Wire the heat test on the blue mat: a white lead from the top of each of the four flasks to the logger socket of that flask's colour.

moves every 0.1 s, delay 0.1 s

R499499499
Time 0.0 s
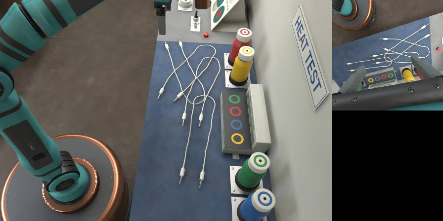C556 R499637429500600500515500599110

R502507495499499501500
R508519489498497502500
R516536482495489503500
R523550475493479503500
R527559470491469503500
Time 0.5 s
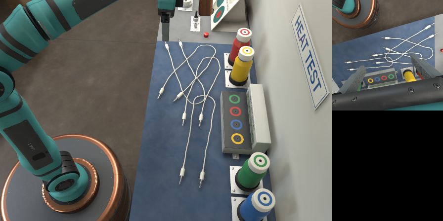C556 R503646425498600496506504600110

R529564467491462504482
R530566466491458505500
R530566466491457507476
R531567466490456508500
R531566466490455509482
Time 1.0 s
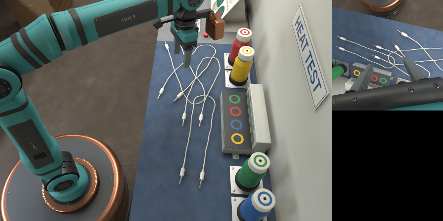C556 R515671413496598482453514587073

R531566466491454511500
R530566466491454513500
R530566467492455515500
R530565467493457515500
R527559470494465514500
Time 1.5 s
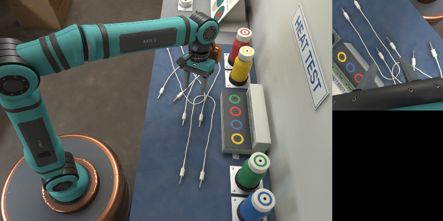C556 R527697400494594468410509543055

R523551474495476512500
R516536482497487508500
R509521489498494505500
hold
hold
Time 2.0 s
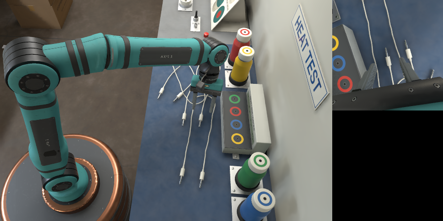C556 R534712393491592462403500522055

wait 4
R498498499
R498497499
hold
hold
hold
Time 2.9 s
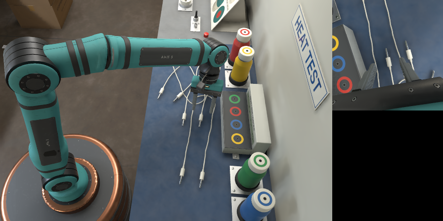C556 R533712393491592462402500522055

R499500499500500500473
R499508500
R499518500
R499526500
R500530500500500499500
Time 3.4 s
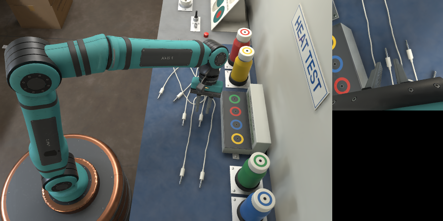C556 R534716393491592462402500522028

R499527500
R500522500
R499513500
R499507499
hold
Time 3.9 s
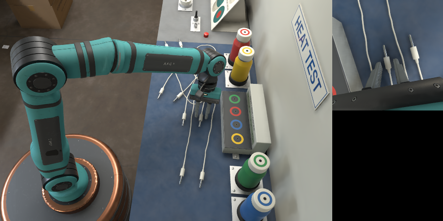C556 R534724393492592462402500522028

R499500499500500500472
hold
hold
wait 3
R500483500500501498500
R501468500500502494500
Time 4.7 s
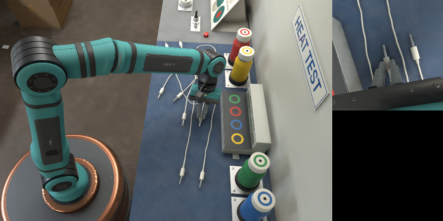C556 R534725393491592461402500522012

R504458501498508483500
R506459502496513472500
R508465503495518463500
R510469504497520459500
R511471505501520457500
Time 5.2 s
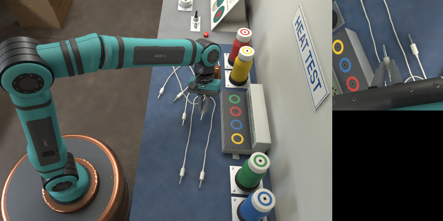C556 R536711394512590457411528535012

R512471507505519456500
R512471508509518456500
R512470510512516456500
R514470511517514456500
R516471512521513457500
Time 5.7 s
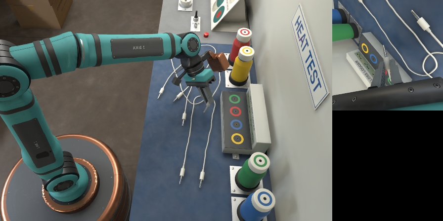C556 R541700397549575456451566558012

R520473513525511459500
R523476514528510461500
R527480515532508464500
R529485515534506468500
R530491514537504472500
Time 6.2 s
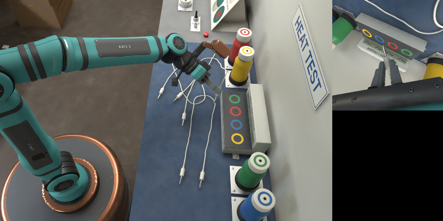C556 R550691402578554469496554584012

R531497514538502477500
R533506514537501482500
R534515513534500487500
R531525509525500492500
R524531505
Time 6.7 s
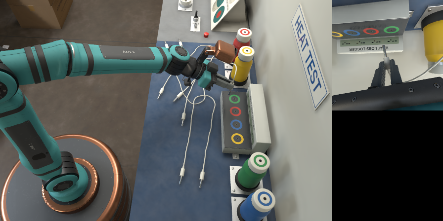C556 R563692408591540489508509599012

R514524502
R506514501
R501504500501500500500
hold
hold
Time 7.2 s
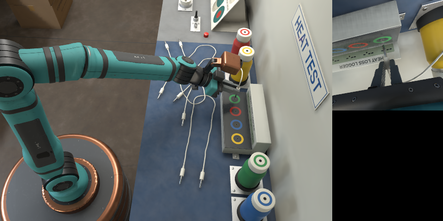C556 R568700409592539492508500600012

hold
hold
R500502499
R500505499
R500508499501500500500
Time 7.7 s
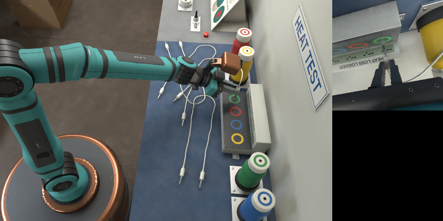C556 R568701409592539492508500600012

R500508499
R499509499
R499509500
R499510500
R499510500
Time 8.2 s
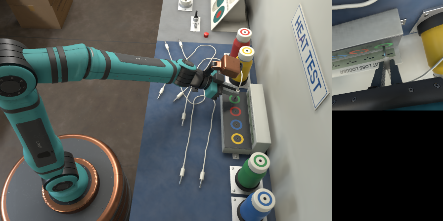C556 R568704409592540493508499600012

R499511499
R499511499
R499512499
R499512499
R499514500
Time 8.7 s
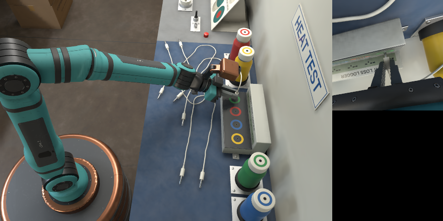C556 R568708409592538492508499600012

R499514500
R499512500
hold
hold
hold
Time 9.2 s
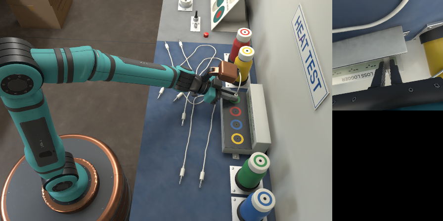C556 R568710409592537492508499600012

hold
R499503499
R499499499
R499498499
hold
hold
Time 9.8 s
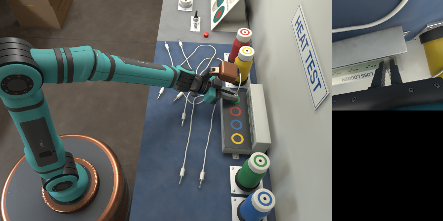C556 R568710409592539492508500600012

R499499500500500501517
hold
hold
R499499499
hold
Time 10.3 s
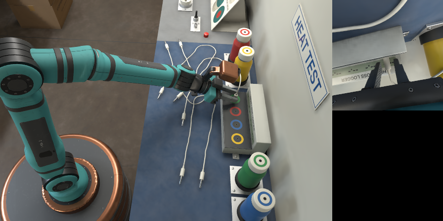C556 R568711409592539492508500600029

hold
R484492502
R468485507502501500500
R454475521510505501500
R449470537519509503500
R455471553529515507500
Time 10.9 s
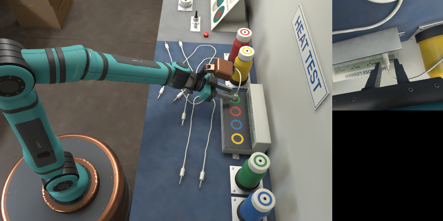C556 R559706412591540492511495599029

R461473562535520512505
R466478567538523517500
R467483570538524521507
R467491571537523525500
R467498572535521528505
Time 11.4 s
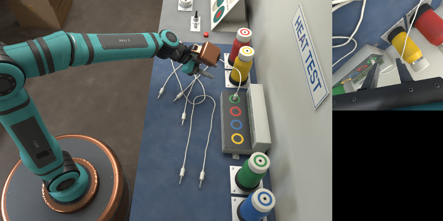C556 R545697436580559491541457581040

R468504570533519530500
R468509568531518532505
R469512566529517533500
R469514564528516535505
R470516563526514536500
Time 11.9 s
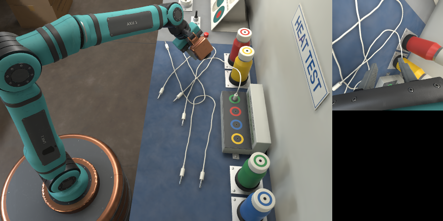C556 R533700463550587505576453545055

R470516561525513536500
R471518561524512537500
R471518560523510536500
R473518557518507531500
R476517551513503524500
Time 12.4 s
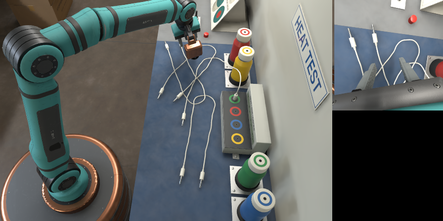C556 R522707487509595530597485519055

R483513536
R491507520504500508500
R496503507502500503500
hold
hold
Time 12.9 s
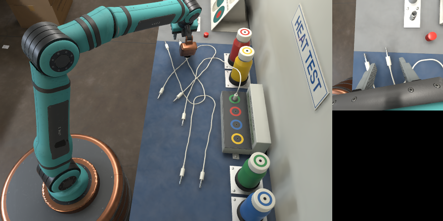C556 R517712498494592539599500516055

hold
R500509499499500500473
R499518499498500500500
R499527500497500499500
R499529500497500499500
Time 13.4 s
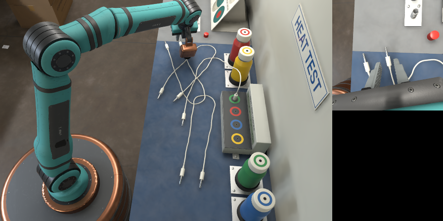C556 R517716498493593537599500517028

R499526500
R499521499498499500500
R499513499
R499506499
hold
